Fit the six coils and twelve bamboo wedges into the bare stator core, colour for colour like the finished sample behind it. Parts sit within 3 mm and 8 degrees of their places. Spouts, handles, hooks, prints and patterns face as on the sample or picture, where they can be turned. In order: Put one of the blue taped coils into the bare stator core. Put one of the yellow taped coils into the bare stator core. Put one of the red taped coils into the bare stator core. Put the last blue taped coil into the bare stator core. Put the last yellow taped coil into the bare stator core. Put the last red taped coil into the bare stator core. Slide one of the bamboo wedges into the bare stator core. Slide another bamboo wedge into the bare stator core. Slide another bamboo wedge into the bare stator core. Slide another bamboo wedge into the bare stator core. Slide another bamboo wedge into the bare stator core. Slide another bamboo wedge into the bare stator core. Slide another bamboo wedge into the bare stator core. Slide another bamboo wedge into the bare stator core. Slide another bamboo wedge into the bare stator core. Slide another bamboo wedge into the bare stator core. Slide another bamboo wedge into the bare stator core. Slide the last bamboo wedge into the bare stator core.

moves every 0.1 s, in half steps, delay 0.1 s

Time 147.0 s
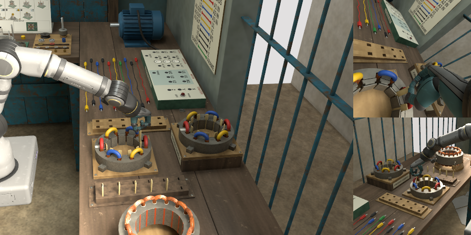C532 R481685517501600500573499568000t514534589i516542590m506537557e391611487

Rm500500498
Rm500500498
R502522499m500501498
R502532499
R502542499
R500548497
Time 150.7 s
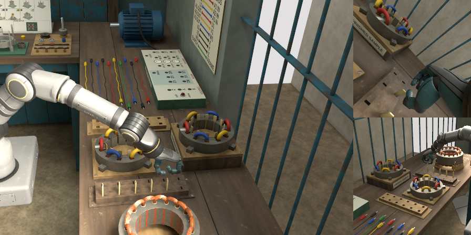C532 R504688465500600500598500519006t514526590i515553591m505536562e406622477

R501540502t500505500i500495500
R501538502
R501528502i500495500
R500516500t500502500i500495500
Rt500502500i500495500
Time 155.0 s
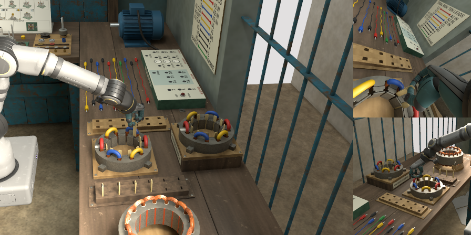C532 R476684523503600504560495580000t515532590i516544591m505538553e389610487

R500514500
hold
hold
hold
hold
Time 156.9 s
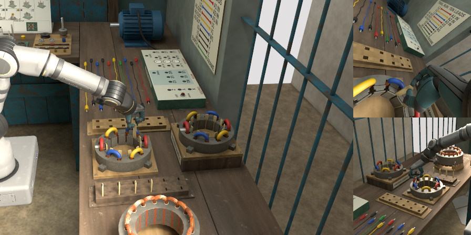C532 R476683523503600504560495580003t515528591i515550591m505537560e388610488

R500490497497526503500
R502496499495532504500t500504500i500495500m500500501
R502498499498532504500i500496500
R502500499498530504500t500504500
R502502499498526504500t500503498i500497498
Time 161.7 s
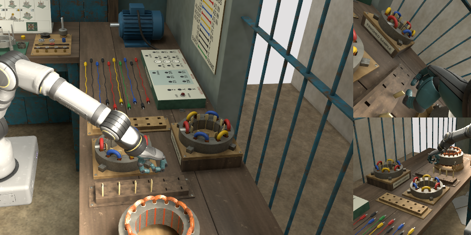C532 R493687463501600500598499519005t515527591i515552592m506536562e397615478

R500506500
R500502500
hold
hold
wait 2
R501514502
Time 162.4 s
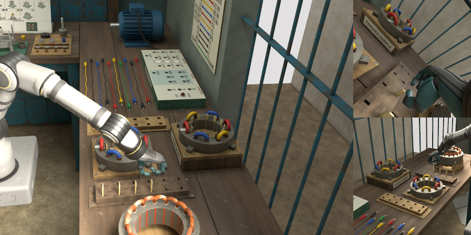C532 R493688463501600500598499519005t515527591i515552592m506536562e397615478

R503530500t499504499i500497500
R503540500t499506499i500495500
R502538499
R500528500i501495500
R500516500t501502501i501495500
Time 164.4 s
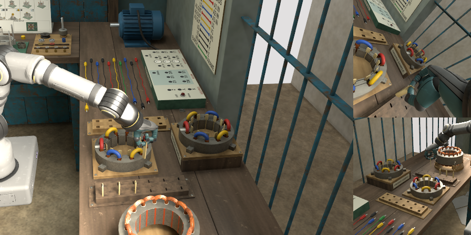C532 R485671484502600503579497561000t514532590i516545592m506537554e389611480

R453500626503452497500
R453500626503452497500
R453500623504452499500
R455500616503454500500
R460502606502454499500
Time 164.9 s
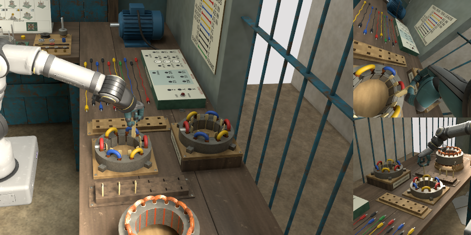C532 R474671511502600505553494585000t514532590i516545592m506538552e386609485

R467512590503452497500
R474524570503452497500
R484536546504454499500
R490540525503458500500
R497536508502472499500
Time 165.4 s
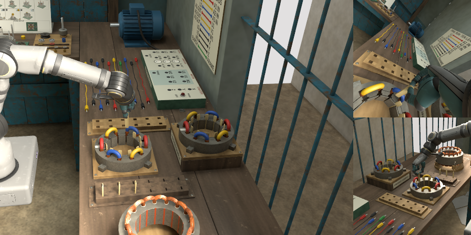C532 R469677526502600507521492598000t514532590i516545592m506538552e391611485

R500526503
R500514500
hold
hold
hold
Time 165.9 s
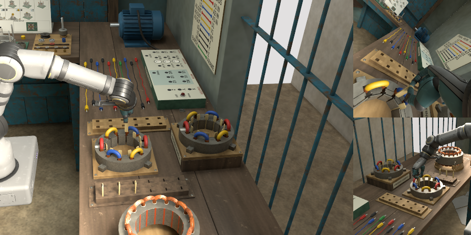C532 R468680526502600508515492599000t514532590i516545592m506538552e393612485

hold
R502506499503500503500
R502514499505502503500
R502518499
R502516499
R502514499501500502500
R503514500
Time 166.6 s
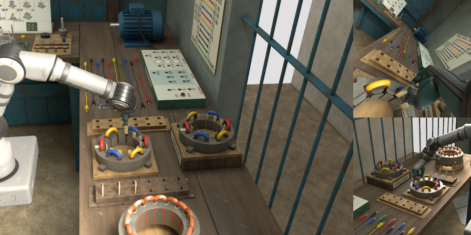C532 R468683526500599510516490598000t514532590i516545592m506538552e395613484

R500514500
R500512500
R500510500
hold
hold
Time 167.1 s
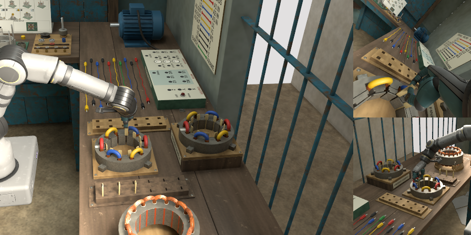C532 R469686526500599510516490598000t514532590i516545592m506538552e396614484

hold
Rt501503499i500497499
Rt500501500i500499500
Rt500499500i500501500
Rt500498500i500502500
Rt500497500i500503500
Rt500497500i500503500
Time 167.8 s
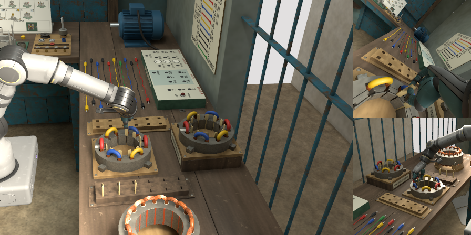C532 R469686526500599510516490598000t514531590i516546592m506538552e396614484

Rt500497500i500504500m500500502
Rt500499500m500499505
Rm500498506
Rm500499506
R500496500i499500499m499500505
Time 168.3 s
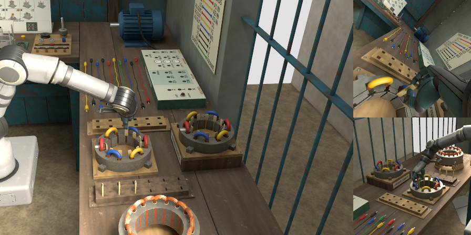C532 R469686526500599510516490598003t514528590i516550592m506536557e396614484

R500492500
R500484500t501500500
R500472497m500500501
R500470497499494498500t500505500i500495500
R499478498496482498500
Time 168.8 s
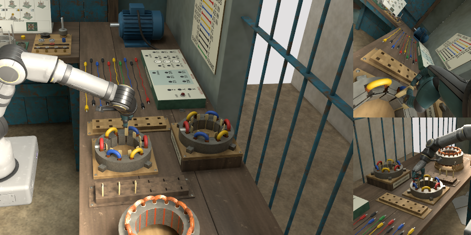C532 R468684526500599510516490598003t515528590i515551591m505536561e395613484

R497490500492470499500t500504500i501495500
R500496500490462498500t500503500i500495500
R502498499490462498500t500503500i500496500
R501500502492464499500t500503500
R501504502492470499500t501501499i501497499
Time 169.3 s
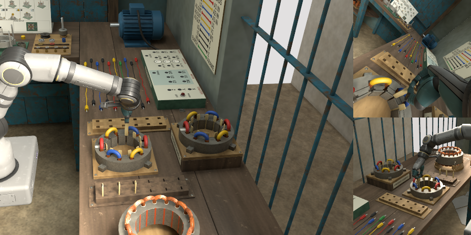C532 R468681526500600505495495600000t514534591i516544592m505536562e398615484

R500504500492474499500t501503498i501495497m500500498
R500508500494482500500t501502499i501497498m500500497
R500516500t500502499
R500524500m500500498
R500532500t501505497i501495497
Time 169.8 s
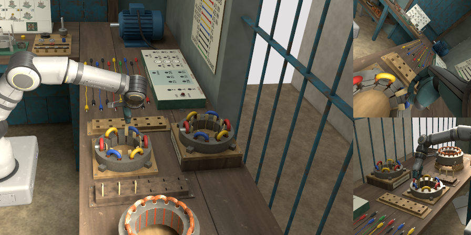C532 R468682526500600500477500597000t515534590i517543591m505536559e403618485

R502534499500500500500t502513492i502488492m500501498
R503528497t504520487i504482487m500500498
Ri503482487m500500497
Rt504520487
Rm500500498
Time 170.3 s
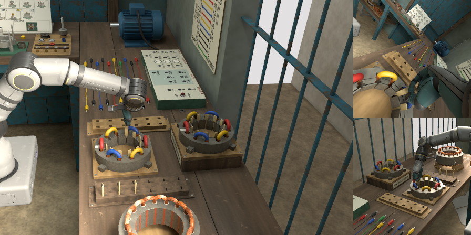C532 R468685526500600500477500597000t514535589i517543589m505536556e404619485

Rm500501498
R502522499
R502532499m500501498
R502542499
R503548497
R503550497
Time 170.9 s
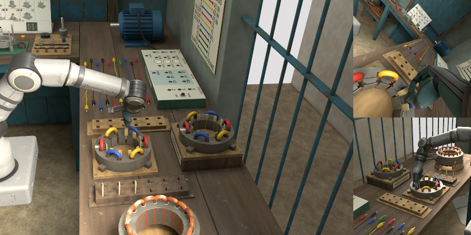C532 R468687526500600500477500597000t514535589i517543589m505538553e404619485

R503550497
R502544499
R502534499
hold
hold
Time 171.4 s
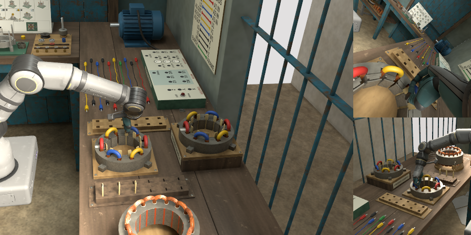C532 R468692526500600500477500597000t514535588i517543589m505538553e405620484

R503512497
R503496497t503514492i503488492m500500502
R503472495498506501500t501502499i500500499m500500505
R505450490500514500500t500493502i498509502m500498506
R505446472500526500500t500491502i498510502m500499507
R509458452500536500500i499508502
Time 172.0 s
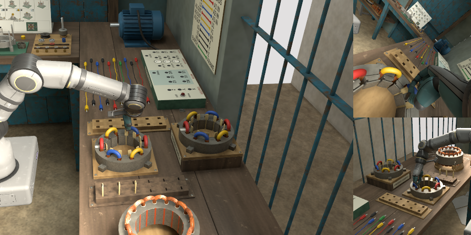C532 R468688526500600500480500598000t515534589i516545590m505537557e404619484

R513476436500542500500t500496500m500500504
R515488429500546500500i500501500
R514496427500546500500
R512498426500546500500
R514498427500546500500
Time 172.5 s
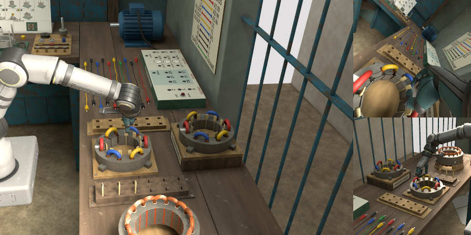C532 R471682512500600500514500599005t514527590i515553592m505536563e395614482

R514500427500546500500
R514500427500546500500
R514500427500546500500
R515500426500546500500
R515500426500544500500
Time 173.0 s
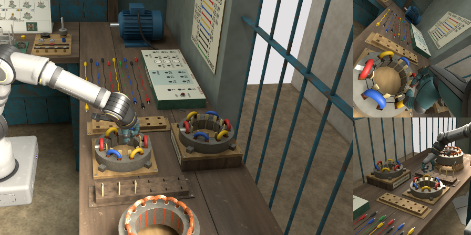C532 R474682496500600500547500588005t514527590i515553592m505536563e390612480

R515500426500544500500
R514500427500546500500
R514500427500546500500
R515500429499546498500
R514500427499546498500
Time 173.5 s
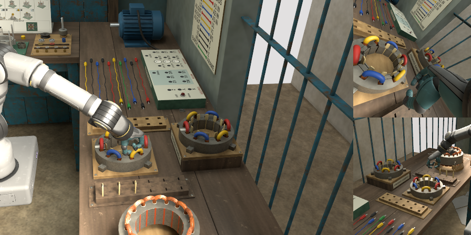C532 R477682482500600501572500570005t514527590i515553592m505536563e389611479

R514502427499546498500
R512506429500546500500
R513512433500546500500
R513518444500546500500
R510524460500544500500
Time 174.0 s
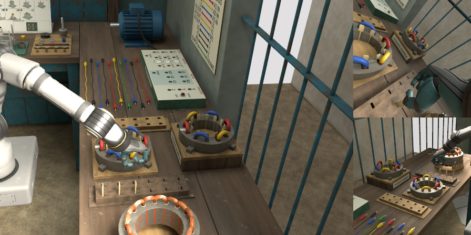C532 R480683465500600501592500538005t514527590i515553592m505536563e388611478

R506524476500534500500
R501520489498522501500
R500512497
R500506500499504498500
R502500499499502498500
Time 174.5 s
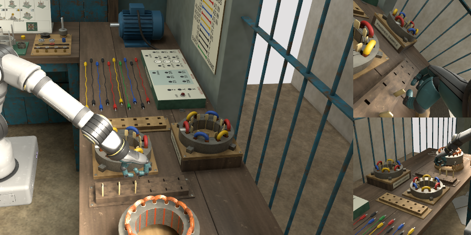C532 R481688461500600500598500519005t514527590i515553592m505536563e388611479

hold
hold
R501500502
R501502502
R501516502
R503532500t500503501i500497500
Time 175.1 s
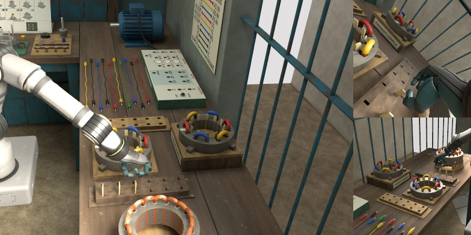C532 R481688461500600500598500518005t514527590i515553592m505536563e388611479

R503540500t500505500i500495500
R503540500
R502526499t500504500i501495500
R502516499i501495500
Rt500497500i501495499
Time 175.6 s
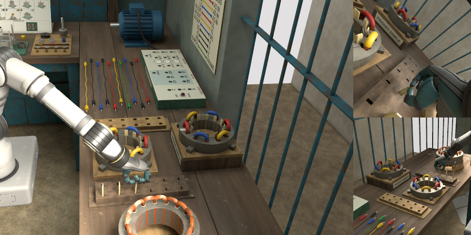C532 R481695460500600500598500518000t514531591i516547592m505536563e391612477

Rt500499499i500499499m500501499
Rt501502498i500498498m500500498
R500498500t501506497i500497497m500500497
R500484500m500500497
R500466500500502500500t501506498i501496498m500500497
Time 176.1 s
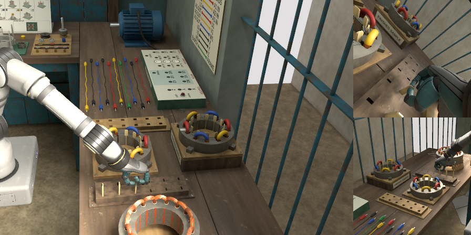C532 R481696460500600500598500518000t515531590i516544591m505536561e391613477

R500442503500512500500m500500497
R498424507500522500500i501495498
R494410518499534498500t500505498m500500497
R489408530499542498500
R481422554499546498500
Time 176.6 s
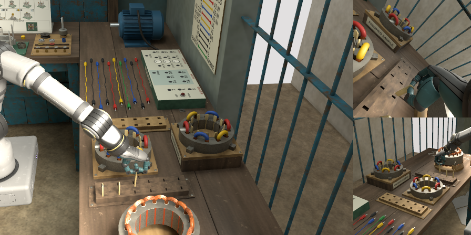C532 R481683462501600500600499508000t515532590i516544591m505536557e386610482

R475442575499548498500i501494497m500500498
R471466591499548498500
R469484598499548496500
R467496600499548496500m500501499
R467498600499550496500
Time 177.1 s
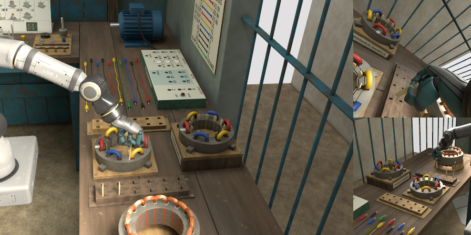C532 R475672480502600498595498470000t514532590i517544591m505537554e371606490

R467498600497550497500
R467498600497550497500
R467500600497550497500
R467500600500548497500
R467500600500548497500
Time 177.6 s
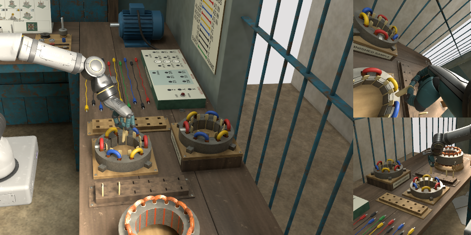C532 R468672499503600495580495441000t514532590i517544591m505537553e371606492

R467500600500548497500
R471508591499548498500
R475518578499548498500
R484530551499546498500
R491536529499542498500
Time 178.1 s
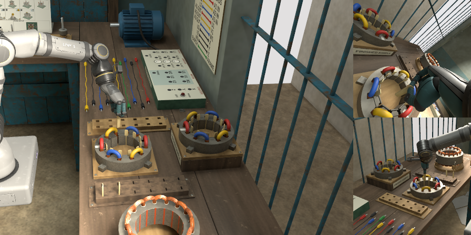C532 R460673521503600493551493414000t514532590i517544591m505537553e384609500

R496534511499528498500
R500528503500514500500
hold
hold
hold
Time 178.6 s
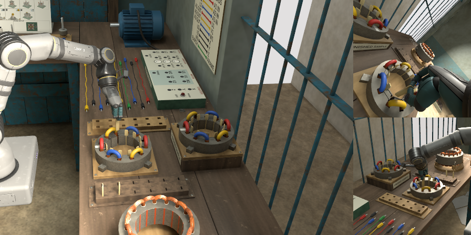C532 R460679524503600492537492407000t514532590i517544591m505537553e389612502

hold
hold
R499510498499504498500
R499518498497506497500t502506497
R499522498496506495500
R500518500497504497500
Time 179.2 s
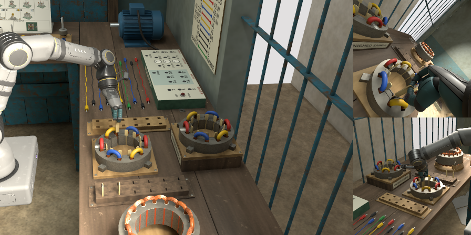C532 R459682524504600491534490407000t515532590i517544591m505537553e390612503

R499516498
R500516497
R500514497
R502512499
hold
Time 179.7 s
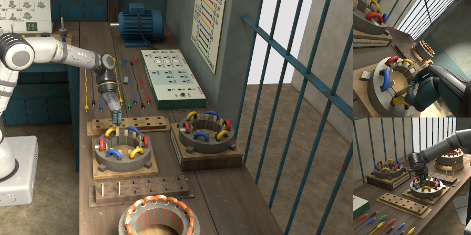C532 R459685524504599490533489406000t515532590i517544591m505537553e391613504

hold
Rt501504498i500496497
R502500499t500501499i500498499
R502496499t500499500i500501500
R502490499t500499500
R501482502t500498500i500502500
R501476502500502500500t500504499i500497499m500499509
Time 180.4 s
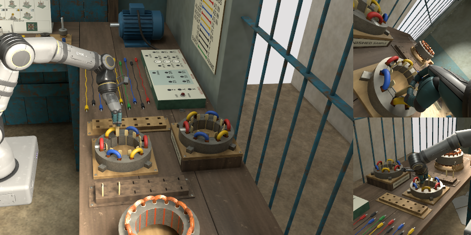C532 R459684524504599490533489406000t515530590i516545591m505537553e390613504

R501480502504510502500t502512494i502489493m500499507
R503488500507518502500t503519488i504483487m500500503
R504496499510524502500t503520487i504483486m500500497
R504498499510526502500i504483487m500500497
R502500499510526502500m500500497
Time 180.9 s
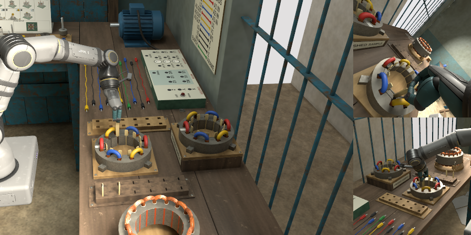C532 R460681524502600494522494403000t515534590i516542590m506536557e392613504

R502500499508524503500t504520485i505482485m500500497
R500502497507520502500t503519487i504483486
R500506497507516502500t502515490i503487490m500500498
R500512497t502510493i503491493m500500498
R502520499t501506496i501495496m500500498
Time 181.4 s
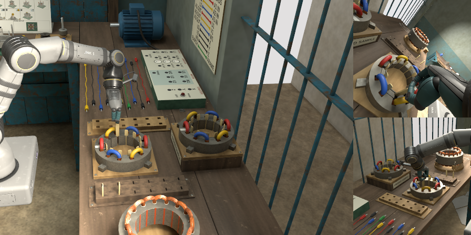C532 R460682524501600500507500400000t515534590i516542591m506537553e395615504

R502528499t500501499i500499499m500500498
R500536500t501504498i501496498m500501500
R500532500t502512494i503489494m500501502
Rt503519488i504483488
Rt503520488i504482488m500500501
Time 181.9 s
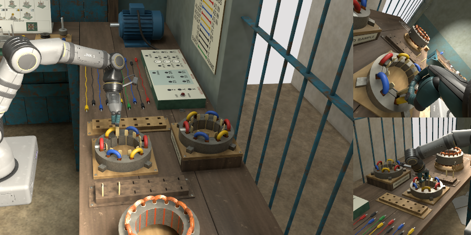C532 R460685524501600500507500400000t515534588i516542589m506537553e395615505

Rt500498503i500502503m499499509
Rt500502502i500500502
R501520502
R501528502
R501538502
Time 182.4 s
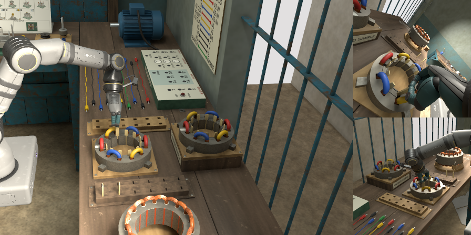C532 R460686524501600500507500400000t515535588i517543589m505536562e395615505

R502544499
R502546499i499502502
R502546499t500497502
R500546500t501505498i501494498m500500499
R500538500t503513493i503487493m501500497
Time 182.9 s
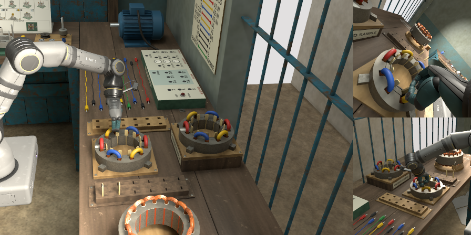C532 R460691524501600500507500400000t514535588i516544589m505536562e397616505

Rt503518489i503483489
Rm500500497
Rt503516491i503485491m500500497
Rt503514493i503487493
R500522500t502513494i502488494m500500498
R500508500t502508497i501493497m500500501
R499490498t501499501i500502501m500500502
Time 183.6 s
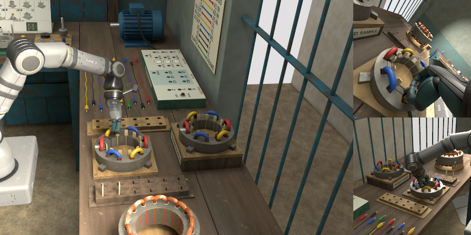C532 R460692524501600500507500400000t514535587i517543588m505536557e397617506

R500468494500494503500t500493503i498508503m500500505
R502446487498486501500t500492503i498509503
R505444469500472500500
R508458451500462500500
R509478437500456500500
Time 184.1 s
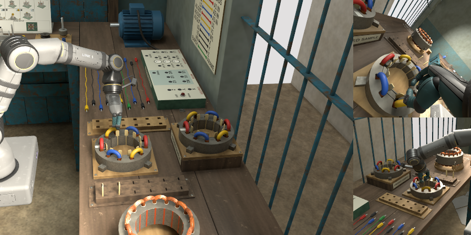C532 R460684521500600500517500401004t515528590i515552591m505536562e394614504

R509488428500454500500
R509496428500454500500
R511498427500452500500
R511500427500452500500
R511500427499452498500
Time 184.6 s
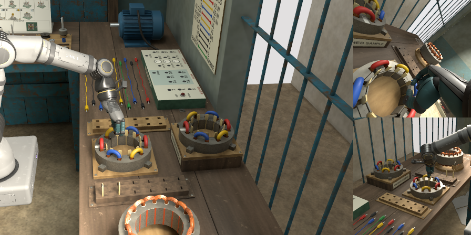C532 R463682505500600500553500415005t515527591i515552591m505536562e380607495

R511500427499452498500
R509500428500452500500
R511500427500452500500
R511500427500452500500
R511500427500452500500
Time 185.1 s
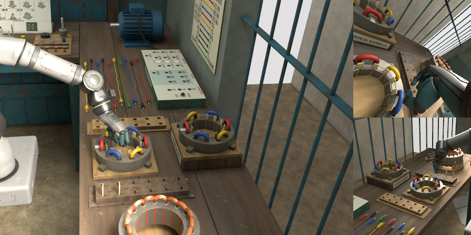C532 R465682489500600500580500440005t515527591i515552591m505536562e370606491

R511500430500452500500
R509500428500452500500
R511500427500452500500
R511500427500452500500
R512500426499450498500
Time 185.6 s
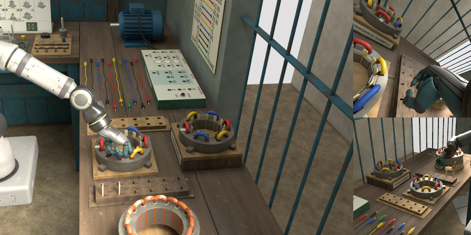C532 R467682474499600501596501471005t515527591i515552591m505536562e369606489

R512504429499450498500
R511510430499452498500
R510518441500452500500
R509522452499454498500
R508524472499462498500
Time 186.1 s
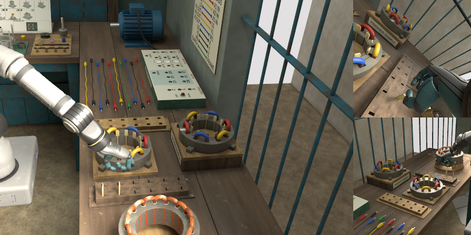C532 R469685460499600500600501507005t515527591i515552591m505536562e378607486

R505520488499474498500
R503514497500486500500
R500506500
hold
hold
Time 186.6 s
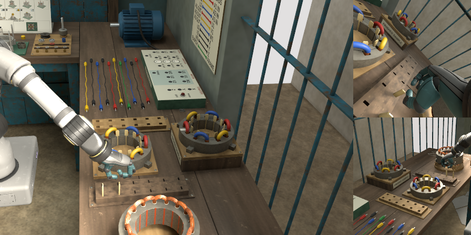C532 R469688458500600500598500518005t515527591i515552591m505536562e382608484

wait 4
R501500502
hold
hold
R503516500
R503532500t500504500i500498500
R503542500t500506500i500496501
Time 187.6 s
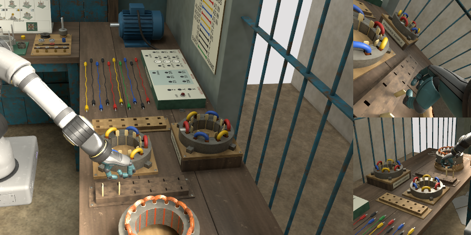C532 R470690459500600500598500518005t515527591i515552591m505536562e383608484

R503538500
R500528500t500504500i501495500
R500516500t500498500i501494500
Ri501494499
R503502500t500500499i500499499
